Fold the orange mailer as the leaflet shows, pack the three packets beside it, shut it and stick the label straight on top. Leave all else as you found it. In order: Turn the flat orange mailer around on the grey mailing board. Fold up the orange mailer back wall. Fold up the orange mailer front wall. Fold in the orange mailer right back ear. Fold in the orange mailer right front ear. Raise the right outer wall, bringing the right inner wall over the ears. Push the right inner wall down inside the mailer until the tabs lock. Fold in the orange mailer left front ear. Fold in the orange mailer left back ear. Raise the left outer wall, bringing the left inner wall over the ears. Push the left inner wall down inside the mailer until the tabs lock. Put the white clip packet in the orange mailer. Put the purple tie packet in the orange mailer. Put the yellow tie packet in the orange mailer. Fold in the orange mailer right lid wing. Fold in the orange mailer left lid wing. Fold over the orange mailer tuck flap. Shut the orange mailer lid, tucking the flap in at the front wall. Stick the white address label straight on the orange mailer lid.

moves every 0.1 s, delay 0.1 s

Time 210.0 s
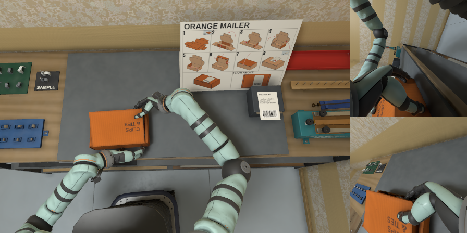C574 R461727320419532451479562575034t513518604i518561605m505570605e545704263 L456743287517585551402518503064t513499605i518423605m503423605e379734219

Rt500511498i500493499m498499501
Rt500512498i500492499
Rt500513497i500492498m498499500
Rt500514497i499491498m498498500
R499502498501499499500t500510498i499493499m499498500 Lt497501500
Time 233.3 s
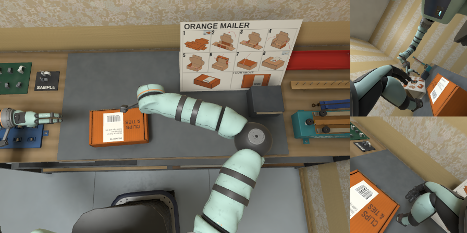C574 R471710322480595475490523597040t512513604i518565606m504566605e546656279 L396704306566573517425566502048t513491605i518431605m503430605e345710234

R554483484498504515500
R544486487498503512500
R522492493499501506500
R505497498
hold
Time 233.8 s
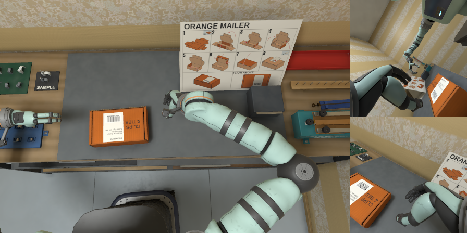C574 R491704316460588475490523597040t512513604i518565606m504566605e570653259 L396703306565574517425566502048t513491605i518431605m503430605e344709234

hold
hold
hold
R501499498 L501498498
R501499498
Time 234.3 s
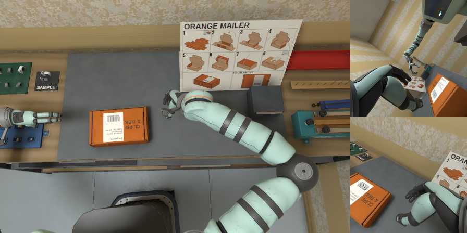C574 R491704316461588474490524597040t512513604i518565606m504566605e570653259 L396704306566574517425566502048t513491605i518431605m503430605e344709234

hold
hold
hold
hold
hold
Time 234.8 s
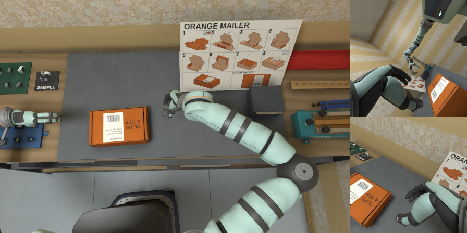C574 R491704316461588474490524597040t512513604i518565606m504566605e570653259 L396704306566574517425566502048t513491605i518431605m503430605e344709234

hold
hold
hold
hold
hold
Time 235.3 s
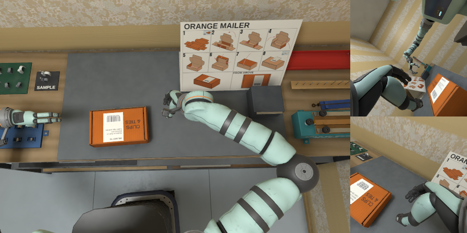C574 R491704316461588474490524597040t512513604i518565606m504566605e570653259 L396704306566574517425566502048t513491605i518431605m503430605e344709234

hold
hold
hold
hold
hold
hold
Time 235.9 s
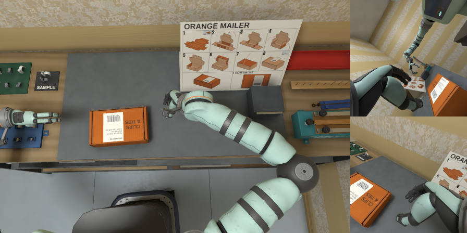C574 R491704316461588474490524597040t512513604i518565606m504566605e570653259 L396704306566574517425566502048t513491605i518431605m503430605e344709234

hold
hold
hold
hold
hold
hold
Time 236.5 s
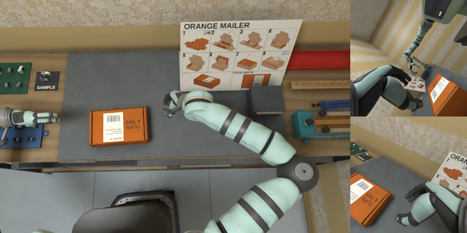C574 R491704316461588474490524597040t512513604i518565606m504566605e570653259 L396704306566574517425566502048t513491605i518431605m503430605e344709234

hold
hold
hold
hold
hold
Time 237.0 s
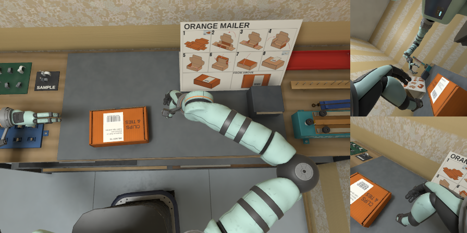C574 R491704316461588474490524597040t512513604i518565606m504566605e570653259 L396704306566574517425566502048t513491605i518431605m503430605e344709234

hold
hold
hold
hold
hold
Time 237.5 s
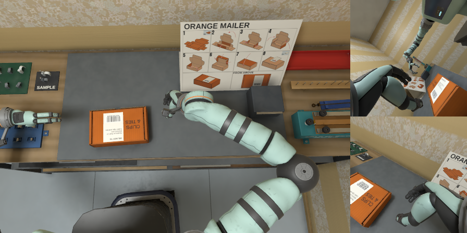C574 R491704316461588474490524597040t512513604i518565606m504566605e570653259 L396704306566574517425566502048t513491605i518431605m503430605e344709234

hold
hold
hold
hold
hold
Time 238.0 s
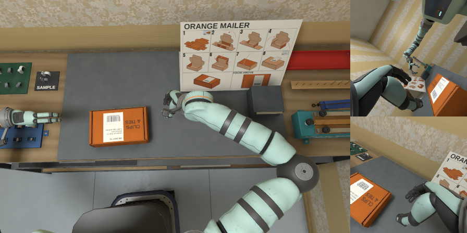C574 R491704316461588474490524597040t512513604i518565606m504566605e570653259 L396704306566574517425566502048t513491605i518431605m503430605e344709234

done
